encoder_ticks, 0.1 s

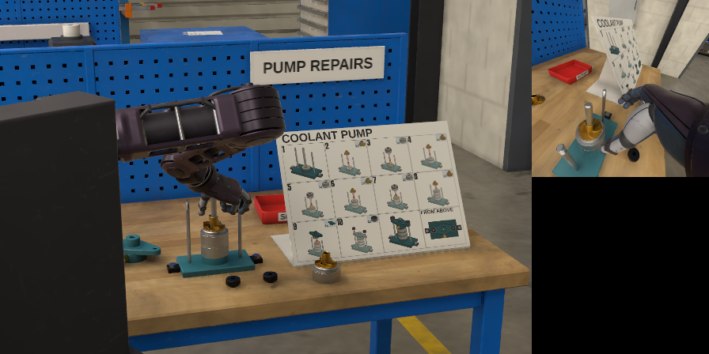R joints 76 127 -106 125 30 -69 152, 171 -592 147, 43 -26 -87, -51 -86 0, 69, tips 12 -2 105, 20 81 105, 5 80 105, -8 34 55, -18 32 50. Torso joints 675. Base. Camera -1010 488 712, 67 -68 -30, -72 -70 0
2916,3498,840,3475,2390,1259,3773,69,12,-2,105,20,81,105,5,80,105,-8,34,55,-18,32,50,675,0,0,2048

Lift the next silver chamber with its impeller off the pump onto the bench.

2928,3456,811,3451,2374,1254,3800,70,12,-2,105,20,81,105,5,80,105,-8,34,55,-17,32,49,675,0,0,2048
